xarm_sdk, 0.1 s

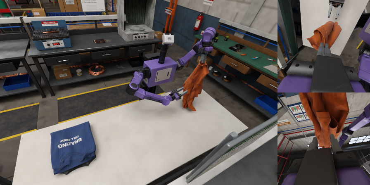R 425 34 1123, 2 95 32, -100 2 0, 44. L 415 130 1402, 21 0 -98, -98 3 -21, 3. Base. Camera 1039 -821 1909, -64 38 -67, 45 89 7
right.set_servo_cartesian([425.1, 33.8, 1123.1, -0.6, 71.5, 88.1])
right.set_gripper_position(397)
left.set_servo_cartesian([414.6, 129.7, 1402.0, -167.8, 0.2, -91.6])
left.set_gripper_position(30)
base.move(0.0, 0.0, 0.0)

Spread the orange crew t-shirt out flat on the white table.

right.set_servo_cartesian([425.5, 65.1, 1133.5, -0.2, 70.6, 88.5])
left.set_servo_cartesian([414.2, 129.6, 1402.4, -167.8, 0.2, -91.5])
left.set_gripper_position(1)
